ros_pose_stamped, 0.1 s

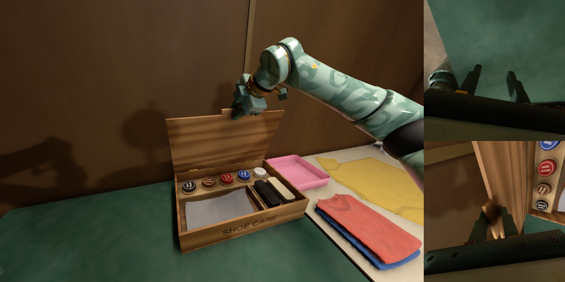R 669 -246 1122, 70 15 -70, -71 2 -71, 26. L 426 305 940, -1 1 -100, 94 -34 -1, 49. Base. Head -17 26. Camera 227 -27 1246, 86 -27 -43, -30 -95 0
right_pose: {position: {x: 0.6686, y: -0.2464, z: 1.1218}, orientation: {x: -0.664, y: 0.639, z: -0.220, w: 0.321}}
right_gripper: {position: 0.0262}
left_pose: {position: {x: 0.4263, y: 0.3051, z: 0.9400}, orientation: {x: -0.818, y: -0.575, z: 0.001, w: 0.007}}
left_gripper: {position: 0.0493}
base: {forward: 0.0000, left: 0.0000, turn_left: 0.000}
head: {pan: -0.302, tilt: 0.449}

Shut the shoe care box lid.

right_pose: {position: {x: 0.6429, y: -0.2476, z: 1.1164}, orientation: {x: -0.672, y: 0.627, z: -0.193, w: 0.343}}
right_gripper: {position: 0.0247}
left_pose: {position: {x: 0.4265, y: 0.3051, z: 0.9401}, orientation: {x: -0.818, y: -0.575, z: 0.000, w: 0.007}}
base: {forward: 0.0000, left: -0.0001, turn_left: 0.000}
